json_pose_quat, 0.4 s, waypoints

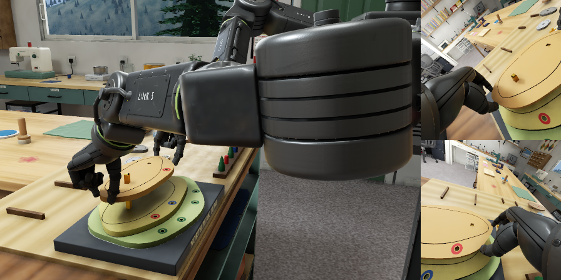R 486 95 110, 15 29 -95, 90 -44 1, 29, tips 10 14 104, 10 73 105, 5 37 61, -8 34 54, -18 33 49. L 516 286 107, 0 -11 -99, -98 18 -2, 13, tips 7 -21 104, 12 -57 105, 6 -36 61, -8 -34 54, -18 -33 49. Base. Camera 197 739 366, 27 -92 -30, -96 -29 1
{"right": {"position": [0.486, 0.095, 0.110], "rotation": [0.082, -0.835, -0.525, -0.143], "gripper": 0.029, "thumb": [0.010, 0.014, 0.104], "index": [0.010, 0.073, 0.105], "middle": [0.005, 0.037, 0.061], "ring": [-0.008, 0.034, 0.054], "little": [-0.018, 0.033, 0.049]}, "left": {"position": [0.516, 0.286, 0.107], "rotation": [0.035, 0.638, -0.768, 0.043], "gripper": 0.013, "thumb": [0.007, -0.021, 0.104], "index": [0.012, -0.057, 0.105], "middle": [0.006, -0.036, 0.061], "ring": [-0.008, -0.034, 0.054], "little": [-0.018, -0.033, 0.049]}, "base": [0.000, 0.000, 0.000]}

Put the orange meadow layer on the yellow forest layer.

{"right": {"position": [0.486, 0.097, 0.073], "rotation": [0.083, -0.834, -0.527, -0.144], "gripper": 0.014, "thumb": [0.014, 0.015, 0.104], "index": [0.013, 0.065, 0.105], "little": [-0.017, 0.033, 0.049]}, "left": {"position": [0.516, 0.284, 0.071], "rotation": [0.036, 0.637, -0.768, 0.044], "gripper": 0.000, "thumb": [0.014, -0.025, 0.104], "index": [0.012, -0.056, 0.105], "middle": [0.005, -0.036, 0.061], "ring": [-0.008, -0.034, 0.055]}}
